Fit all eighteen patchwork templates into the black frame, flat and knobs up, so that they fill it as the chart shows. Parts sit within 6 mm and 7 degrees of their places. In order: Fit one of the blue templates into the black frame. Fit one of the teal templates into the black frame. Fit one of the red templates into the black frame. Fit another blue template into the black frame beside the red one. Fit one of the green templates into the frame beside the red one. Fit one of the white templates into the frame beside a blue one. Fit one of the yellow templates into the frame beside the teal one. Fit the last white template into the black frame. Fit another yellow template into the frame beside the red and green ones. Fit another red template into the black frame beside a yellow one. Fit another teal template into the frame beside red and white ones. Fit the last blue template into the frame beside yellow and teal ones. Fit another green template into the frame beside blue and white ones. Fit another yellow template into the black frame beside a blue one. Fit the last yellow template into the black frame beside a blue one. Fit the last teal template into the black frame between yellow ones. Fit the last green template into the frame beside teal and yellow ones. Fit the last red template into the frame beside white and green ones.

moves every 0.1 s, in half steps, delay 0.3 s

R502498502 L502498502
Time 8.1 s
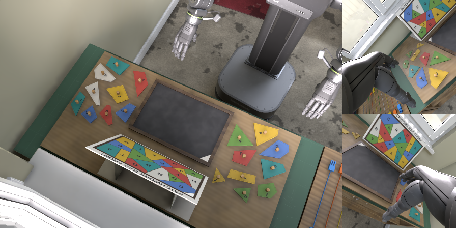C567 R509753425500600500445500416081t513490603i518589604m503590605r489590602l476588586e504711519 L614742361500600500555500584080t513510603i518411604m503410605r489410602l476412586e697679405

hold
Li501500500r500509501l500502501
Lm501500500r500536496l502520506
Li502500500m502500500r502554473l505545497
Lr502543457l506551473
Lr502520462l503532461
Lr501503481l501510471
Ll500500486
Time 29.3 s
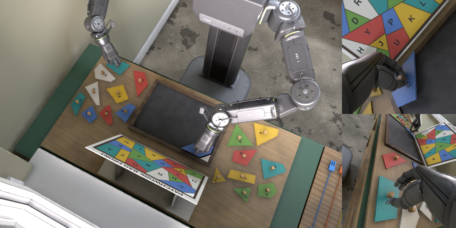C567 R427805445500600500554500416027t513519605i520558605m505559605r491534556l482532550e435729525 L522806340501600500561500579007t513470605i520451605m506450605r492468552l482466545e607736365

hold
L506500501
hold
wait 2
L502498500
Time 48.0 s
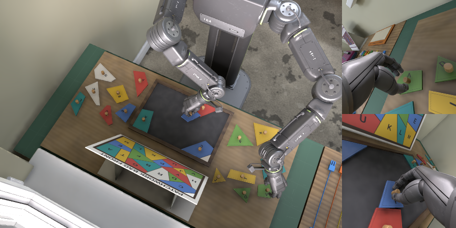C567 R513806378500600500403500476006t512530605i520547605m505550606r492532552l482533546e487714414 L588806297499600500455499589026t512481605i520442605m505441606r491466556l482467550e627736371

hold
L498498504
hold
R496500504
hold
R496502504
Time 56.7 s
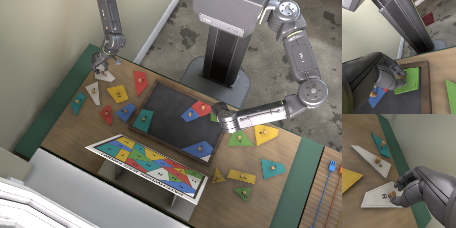C567 R411807433500600500403500475018t513524605i520555606m505554606r492533555l482533550e428726506 L545806376496600502517503401006t513469605i520452605m505448607r492468552l482466545e615737367

Rt500499500i500497500m500501500 L504508504
Rt500505498i500499499m500498498r500501500 L507506507
R502500500t501510496i499497498m500495497r500500498l500500498
Rt500507498i499498499m500496499l501500498
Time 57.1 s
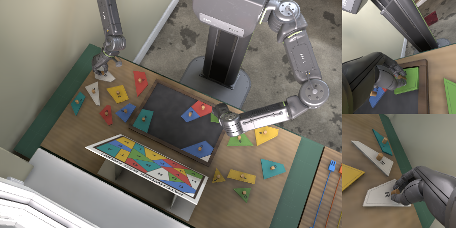C567 R411810433500600500403500475009t513528605i520549606m505549606r492533555l482533550e428728505 L545808376492600505517506402006t513469605i520452605m505448607r492468552l482466545e616738368

Rr500500497
Rl501500498
Rr500500498
Rr499500498l500500498
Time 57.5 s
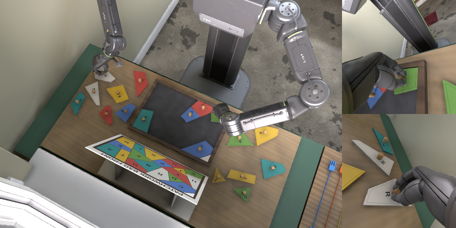C567 R411811433500600500403500475008t513529604i520549605m506549605r492533553l483533548e428728505 L546809376492600505517506402006t513469605i520453605m505448607r492468552l482466545e616739368

Rr499498500
hold
Rr500499501
Rr500499501
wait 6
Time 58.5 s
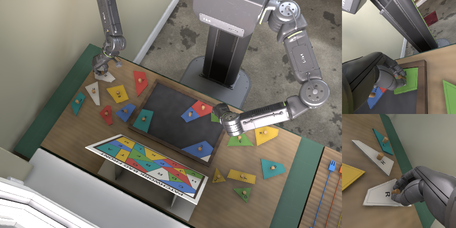C567 R411811433500600500403500475008t513529604i520549605m506549606r492531552l482533546e428728505 L546809376492600505517506402006t513469605i520453605m505448607r492468552l482466545e616739368

R502484500 Lt500496499i500501500m500502499
R504470498500498500500 L502502500t499500500i500501500m500501500
R515452489500492500500 Lt500501500i500499500m500499500
R532444477500484500500 Lt500502500i500498500m500498500
R561442452500470500500 Lt500502500i500497500m500498500
R587450430500456500500 L502498502t500503500i500497500m500497500
R611466411500444500500 L502484502t500508500i500492500m500494499r500499501l500500501
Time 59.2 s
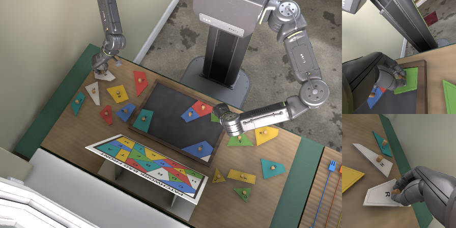C567 R412806432500600500404500473008t513529604i520549605m506549606r492531552l482533546e428728507 L546809376492600505517506402008t512470605i521452606m505447608r492468552l482466545e616739368

R624482400500436500500 L502468500t500509499i499492499m500495498l501502502
R633494395500434500500 L505452490498496498500l501502503
R637498393498432500500 L508446479497488494500t500503500m500499499r500500501
R637498393498430498500 L515456449495472489500r500500501
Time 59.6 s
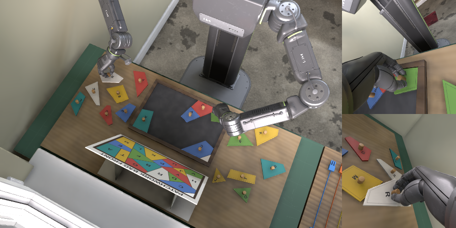C567 R423799422500600500411500454008t513529604i520549605m506549606r492531552l482533546e427726502 L546809377492600505517506402016t512474605i521448606m505443607r492468552l482466545e616739368

R637498393498430498500e514492375 L524474420493456485500i500499501m500501500l500500501e514478501
R637498391498430498500e525490368 L533488387495440487500r500499501l500500501e523482506
R637500391498430500500e535490369 L542496363497428494500l500500501e522494506
R637498391498430500500e545492368 L545498350498420498500r500499501l500500501e520500506
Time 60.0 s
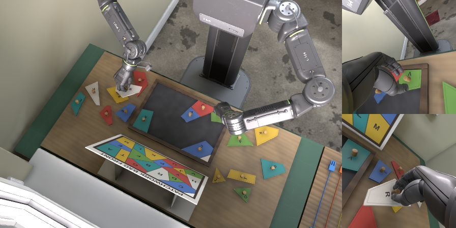C567 R445798404499600501435500424008t513529604i520549605m506549606r492531552l482533546e426725484 L547801373495600503524504403027t512481605i520442605m505440605r492468554l483468548e619735368

R637498391498432498500e555492373 L547498346498418500500e510504503
R637498391498432498500e567492376 L550500344498418500500e498506500
R635500391498432498500e576492379 L547504346498418500500l500499501e486512497
R633508393498432498500e588496380 L545514354498422500500e471520491
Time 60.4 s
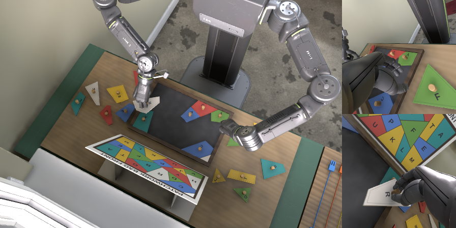C567 R470798383499600501475500403008t513529604i520549605m506549606r492531552l482533546e433723457 L553800348500600501563501422026t512480605i520441606m505441605r492467555l482468549e623733369

R627516398498434498500 L539524369498430500500e459526490
R607524414496444500500 L530528400498446500500e457524492
R583528432496458500500 L521528432496462500500
R552528457496474500500 L512518463496478500500
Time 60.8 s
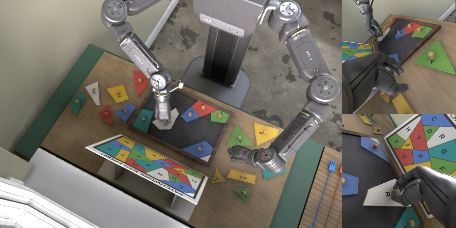C567 R492799365500600502514502401008t513529604i520549605m506549606r492531552l482533546e447722436 L561801323500600501591501458026t512480605i520441606m505441605r492466555l482467550e620736368

R526528478496486498500 L503510486
R509518493
R502510498
hold
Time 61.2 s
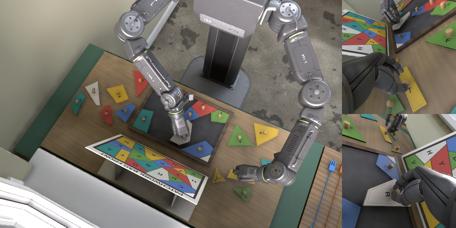C567 R506804354499600501537501407008t513529604i520549605m506549606r492531552l482533546e457724427 L564805311499600501598501478026t512480605i520441606m505441605r492466555l482467550e615739367

hold
hold
hold
hold
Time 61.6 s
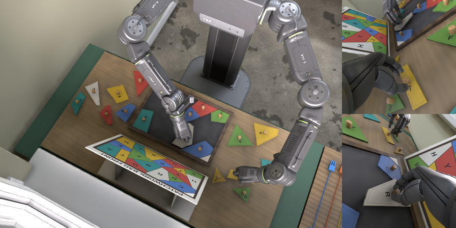C567 R506806353500600500538500408008t513529604i520549605m506549606r492531552l482533546e457726427 L564806311500600500598500479026t512480605i520441606m505441605r492466555l482467550e615739367

hold
R497498506 L498496504
L495496506
R497498506
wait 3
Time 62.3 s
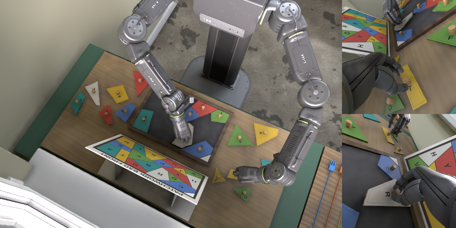C567 R506806353500600500538500408008t513529604i520549605m506549606r492531552l482533546e457726427 L564806311500600500598500479026t512480605i520441606m505441605r492466555l482467550e615739367

R498502504496500504500 L502508504t500494500i500506500m500505500
R498506504491502505500 L504520504t500493500
R498508504 L502526504t500493500i500507500m500506500
R500510504 L502524504500498498500t500493500i500507500m500506500
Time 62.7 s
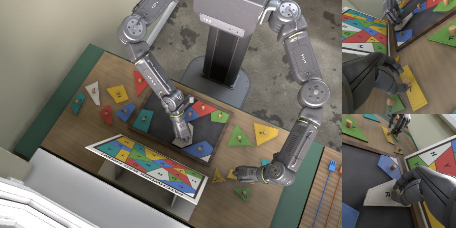C567 R506806353500600499538499408008t513529604i520549605m506549606r492531552l482533546e457726427 L564806311500600500598500479024t512479605i520442606m505442606r492466555l482467550e615739368

R500510504 L500516504t500494500i500507500m500506500
R500510502498500500500 Lt500494499i500507499m500506499
R498508502 Lt500499499i500506499m500501499
R498506500 Lt501492498i499503499m500503499
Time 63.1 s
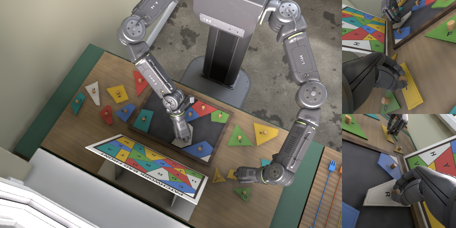C567 R505808353498600496537497407008t513529604i520549605m506549606r492531552l482533546e456728427 L564810311500600500598500480009t512472605i520451606m506449606r492466555l482467550e614741368

Lt501487496i499504498m499505498r500500498l500500498
Lt501488497i499502499
Li499504498r500500497l501500498
Lt501492497i499503499l501500498
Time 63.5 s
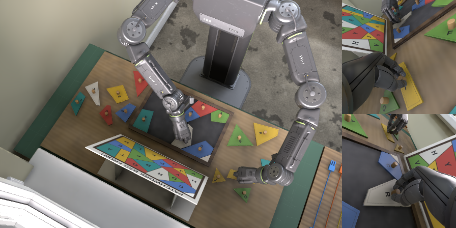C567 R505809353498600496538497407008t513529604i520549605m506549606r492531552l482533546e456729427 L564810311500600500598500480006t512471605i520453606m505450606r492466555l482467549e614741368

Lt501491497r500500498
Lt501492497r500500498l500500498
Lm500504498r500502500
Lr500501500
Lt501491498
Lr500501501
hold
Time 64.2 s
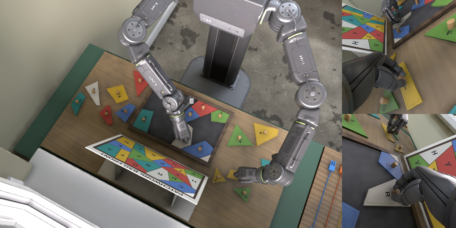C567 R505809352498600496538497407008t513529604i520549605m506549606r492531552l482533546e456729427 L564810311500600500598500480006t512470605i520453605m505450605r492469552l482467546e614741368

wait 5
R500500502t500503499i500499499m500498499
Rt500501500i500499500m500499500
Rt500499500i500501500m500501500
Rt500498500i500502500m500502500 L500496502
Rt500498500i500503500m500503500 L500486502
R500498502t500497500i500503500m500503500 L496472504
R500484504t500493500i500507500m500508500r500501501l500500501 L485454513500494502500
R498468504t500494500l500500502e498474500 L465442525500484502500
R489452509502500498500i500505500l500500503 L437442544500468500500
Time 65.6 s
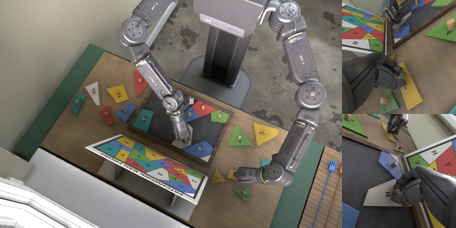C567 R505809352498600496538497407013t513526605i520552605m506552606r492531552l482533546e457729427 L564810311500600500598500480006t512470605i520453606m505450606r492469552l482467546e615740368

R476444516504500498500r500501501 L408448561500454500500e537446508
R447456531506500497500l500500502 L380464579500442500500e512436499
R419472544508498497500r500501501 L367480587500434502500
R398486556l500500501 L369492588500436502500
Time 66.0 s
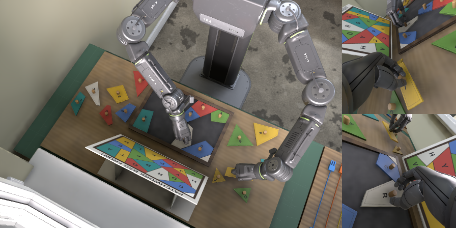C567 R505805352498600496538497407026t513520605i520558605m506559606r492532553l482533547e456726428 L560802314500600500599500488006t512470605i520453606m505450606r492469552l482467546e620736368

R390494559r500501501e428498577 L379494583500442504500
R387498563 L388496579502446504500e415444484
R377500570 L385496581502444504500e421488486
R368498573500498500500 L377496582500440504500e411528485
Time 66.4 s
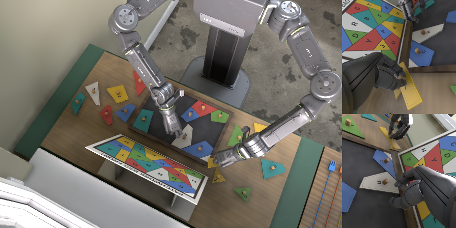C567 R491800360500600500538500408027t512520605i520559605m506559606r492533555l482533549e445719438 L537799328502600500596498527006t512470605i520453606m505450606r492469552l482467546e615720367

R358498578 L365496583498432504500e387538489
R351500582 L357494584496428504500
R347500585 L353494588498426504500
R345500587502498500500e463536615 L354496592498426502500e323532527
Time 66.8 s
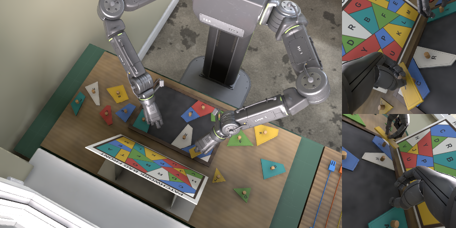C567 R471799371500600500539500408027t512520605i520559605m506559606r492533555l482533550e434720455 L518799342502600501583498556006t512470605i520453606m505450606r492469552l482467546e601720364

R345498587e478528604 L358506591498428502500e316540548
R345500585e485526589 L367514589498432502500e318542568
R347502585500498502500e491526573 L388524577500442502500e344556575
R347504583e496524558 L414528560500454502500e382564571
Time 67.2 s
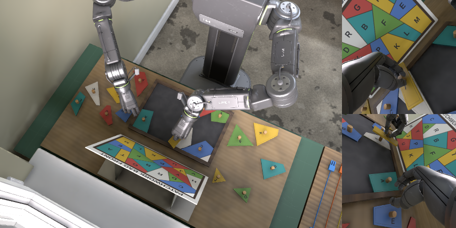C567 R445800385500600500539500408027t512520605i520559605m506559606r492533555l482533550e427725475 L494798356501600501553499585006t512470605i520453606m505450606r492469552l482467546e573726368

R358512578500496502500 L446532539500470500500e426562555
R373520570 L474530520500482500500e464552535
R404526555 L493522507
R434528538
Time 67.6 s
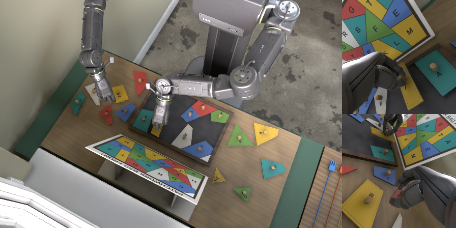C567 R419800399501600500540499408027t512520605i520559605m506559606r492533555l482533550e426729487 L475802369500600500524500597006t512470605i520453606m505450606r492469552l482467546e552735379

R466520523
L502500502
hold
R502498500
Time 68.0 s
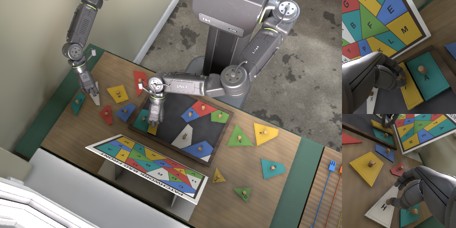C567 R403805408501600500541499409027t512520605i520559605m506559606r492533555l482533550e426733487 L473805370500600500519500598006t512470605i520453606m505450606r492469552l482467546e550739381

hold
hold
hold
L504498500
R506496499 L506500499
